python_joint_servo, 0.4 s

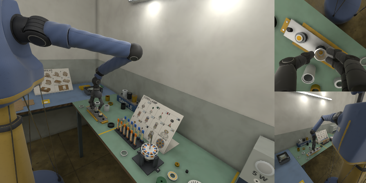R joints 47 84 -88 127 -58 -27 59, 375 -499 80, 0 0 -100, 40 92 0, 35, tips 0 -30 177, 15 28 178, -15 28 178. Torso joints 889. Base. Camera -833 -720 730, 93 -12 -36, -9 -99 10
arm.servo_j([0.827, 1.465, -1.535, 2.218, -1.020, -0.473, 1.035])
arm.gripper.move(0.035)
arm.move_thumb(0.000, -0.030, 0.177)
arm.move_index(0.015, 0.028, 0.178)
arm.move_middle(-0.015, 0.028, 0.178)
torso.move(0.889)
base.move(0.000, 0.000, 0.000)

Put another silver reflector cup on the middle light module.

arm.servo_j([0.825, 1.463, -1.536, 2.215, -1.017, -0.473, 1.033])
arm.gripper.move(0.038)
arm.move_thumb(0.000, -0.032, 0.177)
arm.move_index(0.015, 0.030, 0.178)
arm.move_middle(-0.015, 0.030, 0.178)
